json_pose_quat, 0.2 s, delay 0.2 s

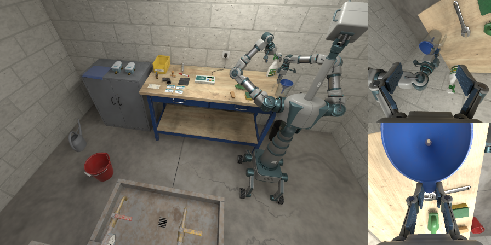R 490 39 1058, 1 -1 -100, -99 16 -1, 21. L 354 200 1310, 13 -52 -84, 54 75 -38, 96. Base. Camera -1052 698 1954, 69 12 -72, 16 -99 -1
{"right": {"position": [0.490, 0.039, 1.058], "rotation": [0.000, 0.650, -0.760, 0.004], "gripper": 0.021}, "left": {"position": [0.354, 0.200, 1.310], "rotation": [0.138, 0.258, 0.925, -0.242], "gripper": 0.096}, "base": [0.000, 0.000, 0.000]}

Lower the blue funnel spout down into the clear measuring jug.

{"right": {"position": [0.491, 0.039, 1.055], "gripper": 0.000}}
